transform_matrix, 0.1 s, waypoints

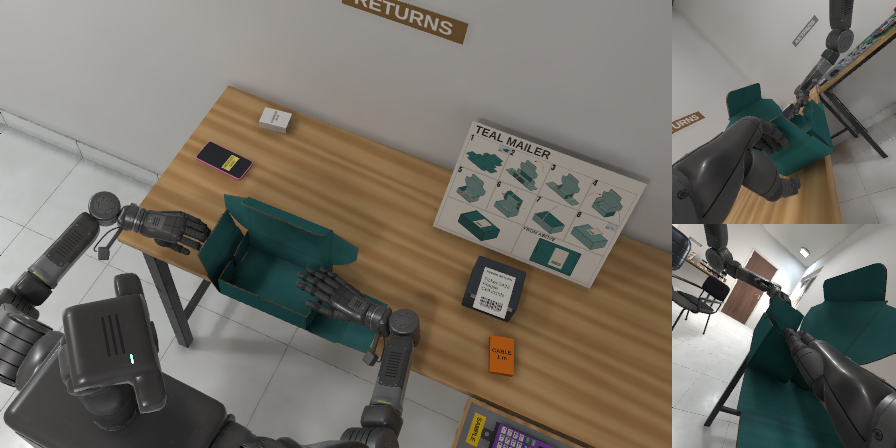R 473 -115 805, -2 60 -80, 13 80 59, 29, tips 52 104 75, 27 144 96, 4 153 102, -18 145 97, -40 122 85. L 439 206 889, 22 -54 -81, -15 81 -57, 48, tips 15 -15 124, 21 -77 125, 4 -77 125, -12 -79 122, -27 -83 109. Base. Camera -139 -363 2257, 49 19 -85, 43 -90 5
right matrix: -0.991 0.134 -0.016 0.473 0.098 0.796 0.598 -0.115 0.093 0.591 -0.801 0.805; gripper: 0.029; thumb: 0.052 0.104 0.075; index: 0.027 0.144 0.096; middle: 0.004 0.153 0.102; ring: -0.018 0.145 0.097; little: -0.040 0.122 0.085
left matrix: -0.963 -0.152 0.223 0.439 -0.252 0.806 -0.535 0.206 -0.099 -0.571 -0.815 0.889; gripper: 0.048; thumb: 0.015 -0.015 0.124; index: 0.021 -0.077 0.125; middle: 0.004 -0.077 0.125; ring: -0.012 -0.079 0.122; little: -0.027 -0.083 0.109
base: 0.000 0.000 0.000

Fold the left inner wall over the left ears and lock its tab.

right matrix: -0.987 0.155 -0.035 0.471 0.105 0.802 0.588 -0.115 0.119 0.577 -0.808 0.797; gripper: 0.031; thumb: 0.052 0.103 0.077; little: -0.041 0.118 0.090
left matrix: -0.963 -0.108 0.246 0.444 -0.239 0.764 -0.599 0.193 -0.123 -0.636 -0.762 0.891; gripper: 0.045; thumb: 0.015 -0.019 0.124; index: 0.021 -0.074 0.125; middle: 0.004 -0.076 0.125; ring: -0.012 -0.078 0.122; little: -0.027 -0.080 0.109
